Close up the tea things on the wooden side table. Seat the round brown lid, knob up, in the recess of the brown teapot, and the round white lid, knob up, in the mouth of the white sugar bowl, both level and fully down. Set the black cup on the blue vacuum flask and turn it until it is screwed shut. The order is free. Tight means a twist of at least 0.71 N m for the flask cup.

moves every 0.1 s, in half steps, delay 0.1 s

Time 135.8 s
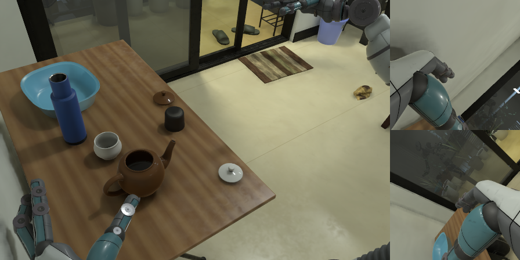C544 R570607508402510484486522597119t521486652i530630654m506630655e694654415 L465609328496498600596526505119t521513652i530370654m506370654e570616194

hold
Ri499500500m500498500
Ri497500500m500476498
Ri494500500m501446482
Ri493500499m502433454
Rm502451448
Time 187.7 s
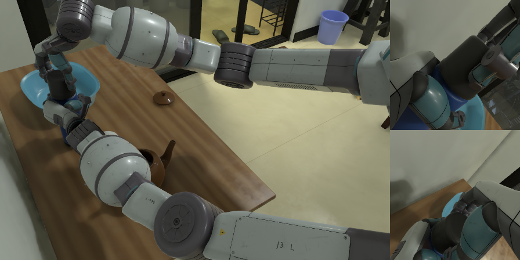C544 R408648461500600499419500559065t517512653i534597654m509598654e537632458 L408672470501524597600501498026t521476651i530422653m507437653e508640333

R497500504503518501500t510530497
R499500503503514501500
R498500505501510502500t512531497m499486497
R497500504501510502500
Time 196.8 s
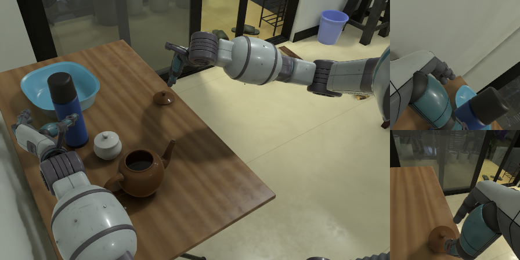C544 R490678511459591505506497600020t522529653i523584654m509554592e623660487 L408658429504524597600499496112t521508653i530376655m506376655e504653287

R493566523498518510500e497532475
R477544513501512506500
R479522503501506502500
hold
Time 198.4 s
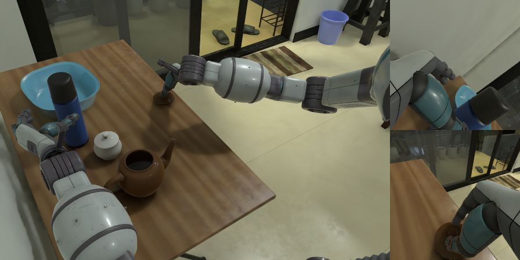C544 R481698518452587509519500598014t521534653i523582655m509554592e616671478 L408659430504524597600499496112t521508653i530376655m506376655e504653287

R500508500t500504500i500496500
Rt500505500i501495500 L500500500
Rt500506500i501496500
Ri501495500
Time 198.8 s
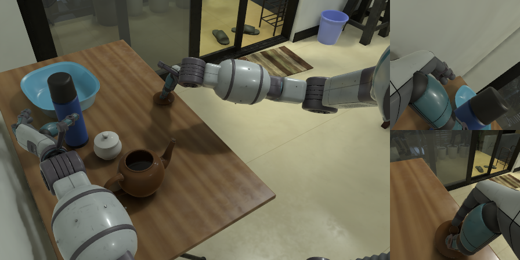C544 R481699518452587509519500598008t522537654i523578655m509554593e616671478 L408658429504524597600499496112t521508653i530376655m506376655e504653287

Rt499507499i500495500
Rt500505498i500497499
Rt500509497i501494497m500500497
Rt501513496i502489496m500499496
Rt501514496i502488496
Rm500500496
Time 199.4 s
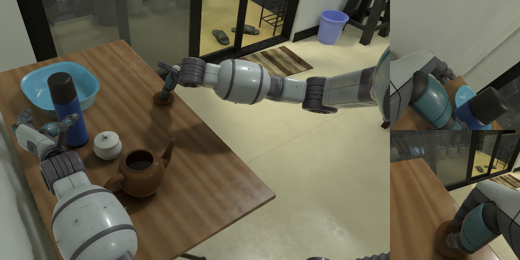C544 R481699518452587509519500598005t522539653i524575655m509554591e616671478 L408658429504524597600499496112t521508653i530376655m506376655e504653287

R501500502m500500496
R500482500500498500500m500500496
R500458496500494500500t500511497i501491497m500500496
R499438483500488500500t501510498i501492498m500500496
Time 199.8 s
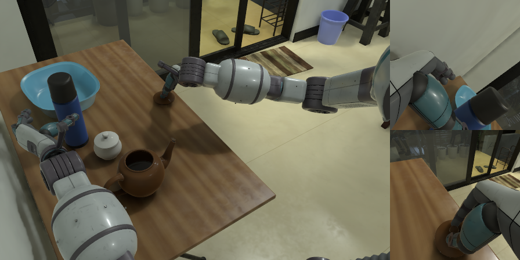C544 R481698518452587509519500598004t521540653i524575655m509554586e616671478 L408659430504524597600499496112t521508653i530376655m506376655e504653287

R497432466502484499500t501506499i501495499m500500496e504476522
R492436442500482500500t501507499i501494499m500500497e501480517
R490444418500482500500t501508498i501492498m500501497e494490507
R489448406500480500500t501509497i501490497e489498501
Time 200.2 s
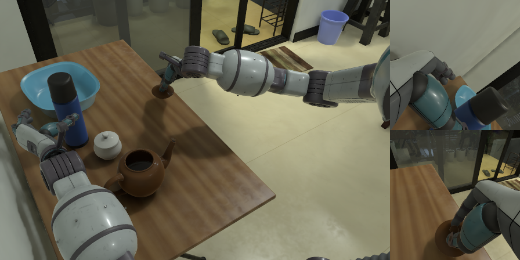C544 R480686511452587505509500600004t521540653i524576655m509554581e617667482 L408658429504524597600499496112t521508653i530376655m506376655e504653287

R489452401499480498500t502511497m500501498e484500499
R487452402497480499500t502512497i502488497m500501499e480500496
R487452402498480501500i502488496e476500496
R489454401500480500500e472502493
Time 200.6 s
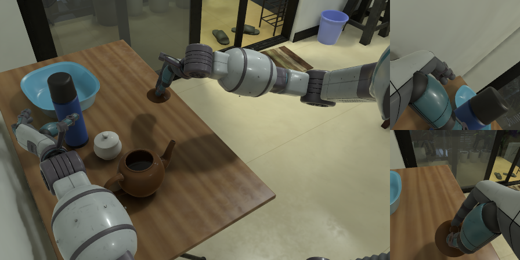C544 R478676491452588498496500600005t521540653i524575655m509555579e614666481 L408658430504524597600499496112t521508653i530376655m506376655e504653287

R488456400499480498500t502513496e467504491
R487458398497478499500e464504488
R487462398498478501500e461506488
R488468395498478501500e459510484
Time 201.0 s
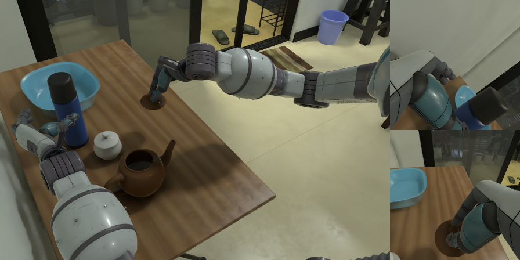C544 R475666468453588491480500598004t521541653i524575655m509556579e606667479 L408659430504524597600499496112t521508653i530376655m506376655e504653287

R488474395500480500500e457510479
R487480393499480498500e455512475
R487484393499478498500e453514471
R487490393497478499500e454516469
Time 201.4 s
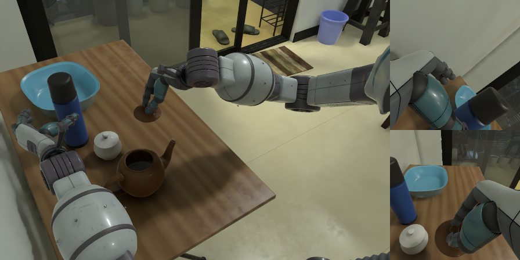C544 R473661446455588485467499594004t521541653i524575655m509556579e597670474 L408658430504524597600499496112t521508653i530376655m506376655e504653287

R487490393498478501500e455516466
R488492395498480501500e454514464
R488492400500482500500e454512464
R490494418500484500500e462508471
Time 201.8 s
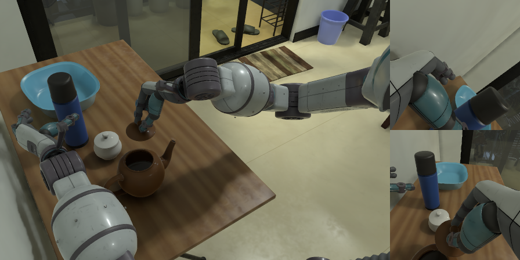C544 R471660427457588479455500589004t521541653i524575655m509556579e590672469 L408658430504524597600499496112t521508653i530376655m506376655e504653287

R492496442498488501500e474506479
R498500472
hold
R500498500
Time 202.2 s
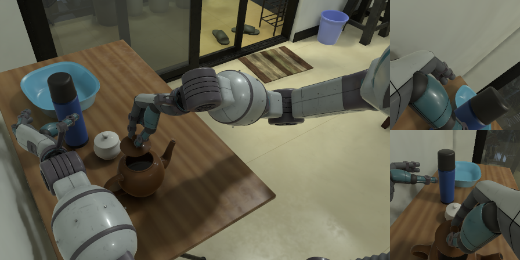C544 R469659414459588475448500585004t521541653i524575655m509556579e584674464 L408659430504524597600499496112t521508653i530376655m506376655e504653287

hold
hold
R505518497t503512497 L500500500
R508534494
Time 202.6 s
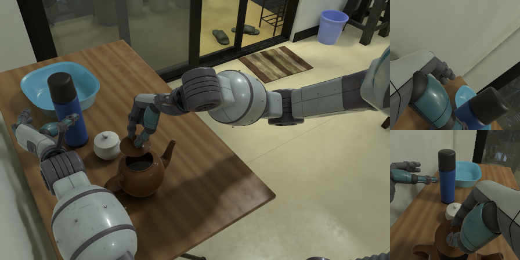C544 R469659414459588475448500585004t521541653i524575655m509556579e584674464 L408658429504524597600499497112t521508653i530376655m506376655e504653287

R509538491
R506530495
R505524496
R504522498
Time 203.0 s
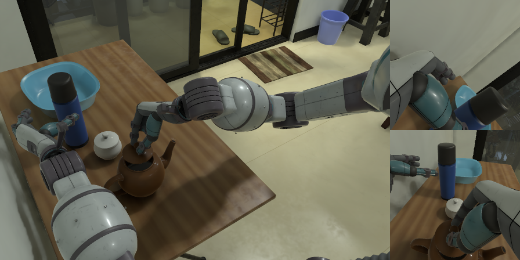C544 R471665413459588475448500585005t522540653i524575655m509556579e588676463 L408658429504524597600499496112t521508653i530376655m506376655e504653287

R502520499
R500520500
R500518500e509500505
R500516500
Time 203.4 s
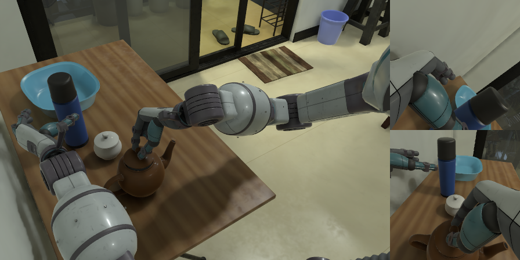C544 R471670413459588475448500585005t522540653i524575655m509556579e590678463 L408658429504524597600499496112t521508653i530376655m506376655e504653287

hold
R500504500
hold
hold
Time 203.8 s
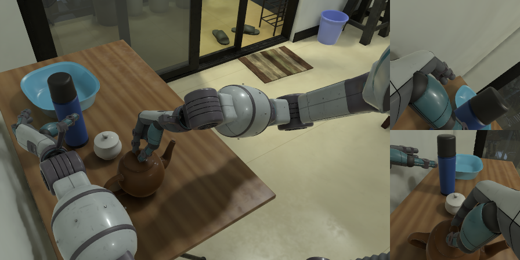C544 R471672413459588475448500585005t522540653i524575655m509556579e591678463 L408658429504524597600499496112t521508653i530376655m506376655e504653287

R500500500500498500500t501506498i501494498
R500498500500496500500t500501500i500499500
Rt500499500i500501500
R501498502500498500500
Rt500499500i500501500
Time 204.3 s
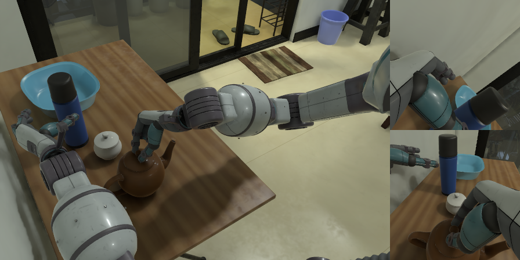C544 R471672413459588474446500584007t522539654i524576655m509556579e592678464 L408658429504524597600499496112t521508653i530376655m506376655e504653287

Ri500501500
Rt500495500i499505500m500500501
Rt500492500i499508500m500501504
Rt500494500i499506500m500498508
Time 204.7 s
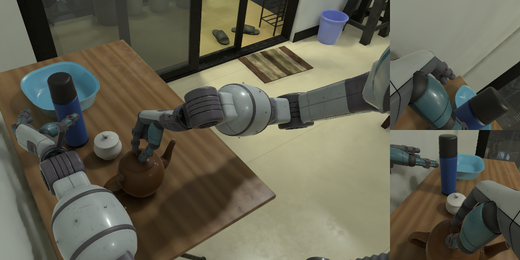C544 R471672413460588474446500584011t522536654i523579655m509556579e592677464 L408658429504524597600499496112t521508653i530376655m506376655e504653287

Rm500499505
Rm500501505
R503488501t500499500i500501500m500500507
R507470506t500495500i499505500
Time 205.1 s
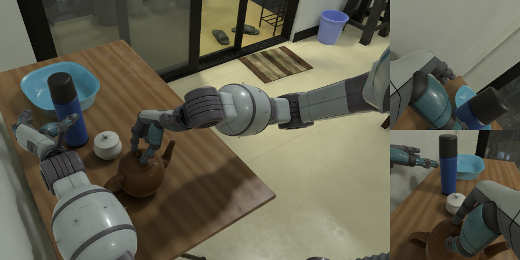C544 R471672413460588474446500584018t521532654i523584655m509555586e592677464 L408658429504524597600499496112t521508653i530376655m506376655e504653287

R512452512t500494500i499506500
R518446520
R523444534t500500499i500499500e501472530
R528446553t500498500i500502500
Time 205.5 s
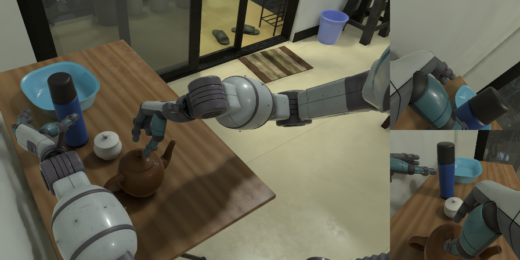C544 R473664415459588474446500584025t521526654i522590655m509554592e591675466 L408658429504524597600499496112t521508653i530376655m506376655e504653287

R530448572t500495500i499505500m500500501
R534454581t500491500i499509500
R533458584e551460556
R535462583
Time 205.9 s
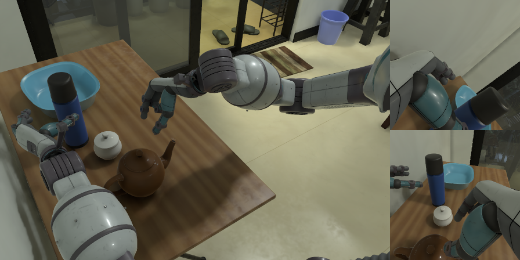C544 R479653428459588474446500584032t521522653i521594655m509554593e596669475 L408658429504524597600499496112t521508653i530376655m506376655e504653287

R530466572
R521474554
R513484532
hold
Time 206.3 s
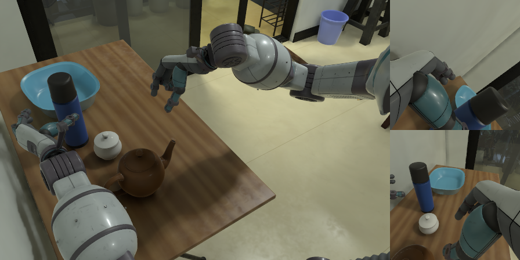C544 R486646443459587474446500584038t521518653i521598655m509554593e607661484 L408658429504524597600499496112t521508653i530376655m506376655e504653287

hold
hold
R498500501
hold
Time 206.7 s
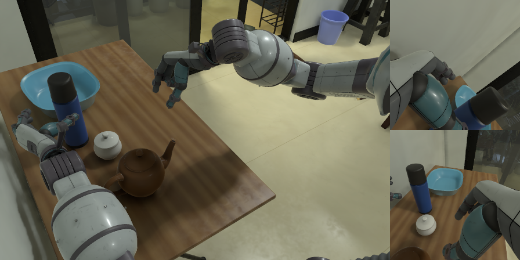C544 R486645444459588474446500584038t521518653i521598655m509554593e607661485 L408658430504524597600499496112t521508653i530376655m506376655e504653287

R500500500
hold
hold
hold
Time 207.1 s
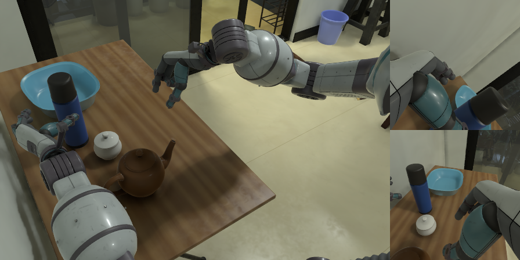C544 R486645444459588474446500584038t521518653i521598655m509554593e607661485 L408658429504524597600499496112t521508653i530376655m506376655e504653287

hold
hold
hold
hold
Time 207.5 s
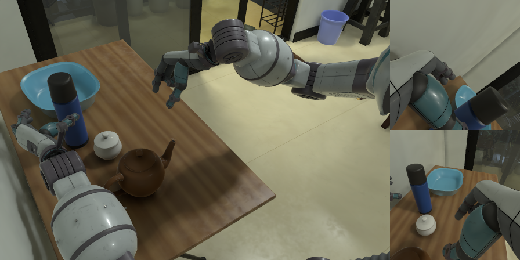C544 R486645444459588474446500584038t521518653i521598655m509554593e607661485 L408658429504524597600499496112t521508653i530376655m506376655e504653287

done
